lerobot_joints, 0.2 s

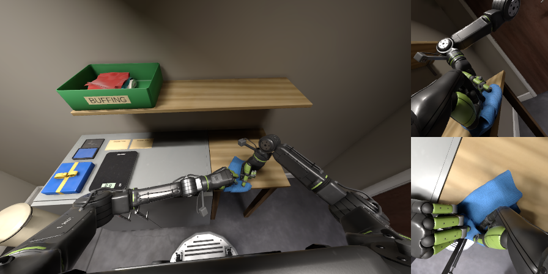R joints 26 43 -38 97 70 -94 47, 346 -200 833, -74 35 -58, 62 2 -78, 0, tips 15 44 125, 15 66 125, 7 45 63, -10 43 56, -22 42 51. L joints 40 20 -89 89 23 5 18, 352 -164 834, 16 -66 -74, -15 72 -68, 0, tips 21 -44 80, 17 -48 125, 6 -43 74, -10 -40 66, -22 -38 60. Torso joints 474. Base. Camera 101 -8 1441, 66 -5 -75, -8 -100 0
{"right_j1.pos": 26.2, "right_j2.pos": 42.6, "right_j3.pos": -37.6, "right_j4.pos": 96.7, "right_j5.pos": 69.9, "right_j6.pos": -94.5, "right_j7.pos": 46.8, "right_grip.pos": 0, "right_thumb_x.pos": 14.5, "right_thumb_y.pos": 43.9, "right_thumb_z.pos": 125.3, "right_index_x.pos": 15.3, "right_index_y.pos": 66.2, "right_index_z.pos": 125.4, "right_middle_x.pos": 6.6, "right_middle_y.pos": 44.9, "right_middle_z.pos": 62.7, "right_ring_x.pos": -10.1, "right_ring_y.pos": 42.7, "right_ring_z.pos": 55.7, "right_little_x.pos": -21.9, "right_little_y.pos": 42.0, "right_little_z.pos": 51.0, "left_j1.pos": 39.9, "left_j2.pos": 20.2, "left_j3.pos": -89.0, "left_j4.pos": 89.4, "left_j5.pos": 23.1, "left_j6.pos": 5.1, "left_j7.pos": 17.9, "left_grip.pos": 0, "left_thumb_x.pos": 20.8, "left_thumb_y.pos": -44.0, "left_thumb_z.pos": 80.2, "left_index_x.pos": 17.1, "left_index_y.pos": -48.2, "left_index_z.pos": 124.7, "left_middle_x.pos": 6.0, "left_middle_y.pos": -43.5, "left_middle_z.pos": 74.1, "left_ring_x.pos": -10.1, "left_ring_y.pos": -40.3, "left_ring_z.pos": 66.2, "left_little_x.pos": -21.9, "left_little_y.pos": -38.4, "left_little_z.pos": 60.2, "t1.pos": 474.2, "forward.pos": 0.0, "left.pos": 0.0, "turn_left.pos": 0.0}

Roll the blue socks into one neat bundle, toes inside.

{"right_j1.pos": 26.2, "right_j2.pos": 42.6, "right_j3.pos": -37.5, "right_j4.pos": 96.7, "right_j5.pos": 69.9, "right_j6.pos": -94.5, "right_j7.pos": 46.8, "right_grip.pos": 0, "right_thumb_x.pos": 16.3, "right_thumb_y.pos": 58.1, "right_thumb_z.pos": 120.5, "right_index_x.pos": 16.9, "right_index_y.pos": 53.6, "right_index_z.pos": 121.8, "right_middle_x.pos": 6.6, "right_middle_y.pos": 44.6, "right_middle_z.pos": 63.2, "right_ring_x.pos": -10.6, "right_ring_y.pos": 42.2, "right_ring_z.pos": 56.1, "right_little_x.pos": -21.5, "right_little_y.pos": 42.0, "right_little_z.pos": 51.0, "left_j1.pos": 39.8, "left_j2.pos": 19.9, "left_j3.pos": -89.0, "left_j4.pos": 88.9, "left_j5.pos": 23.0, "left_j6.pos": 5.4, "left_j7.pos": 17.8, "left_grip.pos": 0, "left_thumb_x.pos": 21.3, "left_thumb_y.pos": -44.6, "left_thumb_z.pos": 80.8, "left_index_x.pos": 17.0, "left_index_y.pos": -47.9, "left_index_z.pos": 124.8, "left_middle_x.pos": 5.9, "left_middle_y.pos": -43.7, "left_middle_z.pos": 73.9, "left_ring_x.pos": -10.1, "left_ring_y.pos": -40.4, "left_ring_z.pos": 66.5, "left_little_x.pos": -21.8, "left_little_y.pos": -38.4, "left_little_z.pos": 60.1, "t1.pos": 474.2, "forward.pos": 0.0, "left.pos": 0.1, "turn_left.pos": 0.0}
